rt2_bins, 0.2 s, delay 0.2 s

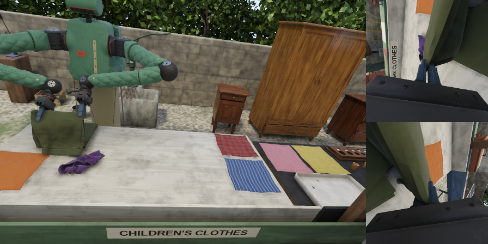R 653 -122 976, 70 -15 -70, 71 0 71, 9. L 624 89 1006, 71 0 -71, -71 0 -71, 6. Base. Camera 1624 530 1565, -86 14 -48, 8 99 12

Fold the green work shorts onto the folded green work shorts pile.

0 124 128 126 128 125 128 240 123 128 126 129 125 128 238 128 128 128
